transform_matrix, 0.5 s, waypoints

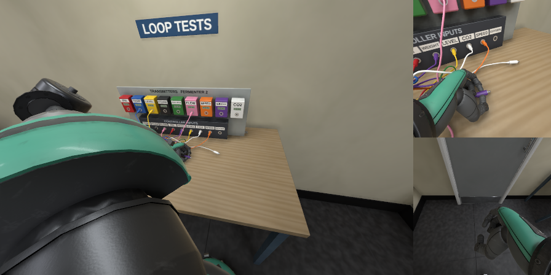R 417 -417 171, 37 27 -89, 26 -95 -18, 10, tips 18 29 107, 18 65 108, 7 43 74, -10 40 66, -21 39 60. L 300 550 -4, 28 -43 -86, -84 -54 -1, 0, tips 18 -35 106, 19 -57 108, 6 -43 69, -10 -40 61, -21 -39 55. Base. Head 52 37. Camera 87 68 559, 45 63 -64, 78 -62 -6
right matrix: 0.895 0.256 0.366 0.417 0.160 -0.949 0.272 -0.417 0.417 -0.184 -0.890 0.171; gripper: 0.010; thumb: 0.018 0.029 0.107; index: 0.018 0.065 0.108; middle: 0.007 0.043 0.074; ring: -0.010 0.040 0.066; little: -0.021 0.039 0.060
left matrix: 0.457 -0.844 0.281 0.300 -0.725 -0.536 -0.432 0.550 0.515 -0.007 -0.857 -0.004; gripper: 0.000; thumb: 0.018 -0.035 0.106; index: 0.019 -0.057 0.108; middle: 0.006 -0.043 0.069; ring: -0.010 -0.040 0.061; little: -0.021 -0.039 0.055
base: 0.000 0.000 0.000
head: 0.902 0.644

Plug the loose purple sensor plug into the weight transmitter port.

right matrix: 0.895 0.256 0.366 0.417 0.161 -0.949 0.271 -0.417 0.417 -0.184 -0.890 0.171
left matrix: 0.457 -0.844 0.280 0.306 -0.725 -0.536 -0.432 0.544 0.515 -0.006 -0.857 0.008; thumb: 0.019 -0.045 0.101; index: 0.020 -0.046 0.102; middle: 0.006 -0.043 0.064; ring: -0.010 -0.041 0.058; little: -0.021 -0.041 0.052
head: 0.901 0.644
